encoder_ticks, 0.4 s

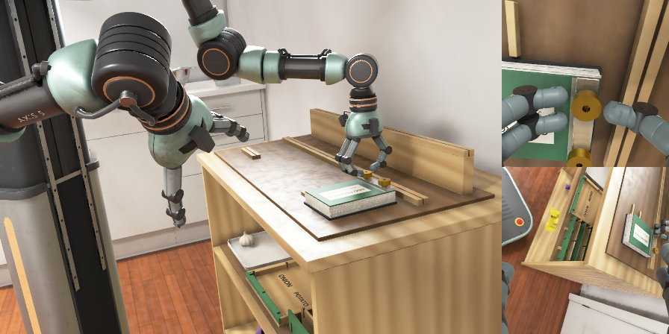R joints -16 9 119 55 -102 -57, 299 -101 210, -11 71 -70, 35 69 64, 126, tips 0 -75 146, 12 74 147, -12 74 147. L joints 6 20 78 20 -84 -140, 443 376 56, 0 -1 -100, 71 70 0, 28, tips 0 23 130, 12 -22 131, -12 -22 131. Torso joints 899. Base. Camera 594 -640 390, -38 88 -28, 93 36 -10
1861,2147,3402,2677,890,1396,126,0,-75,146,12,74,147,-12,74,147,2115,2271,2932,2276,1092,460,28,0,23,130,12,-22,131,-12,-22,131,899,0,0,2048

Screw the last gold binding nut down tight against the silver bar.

1861,2146,3403,2676,890,1395,126,0,-75,146,12,74,147,-12,74,147,1983,2397,3212,2399,973,579,60,0,39,138,12,-38,139,-12,-38,138,899,0,0,2048
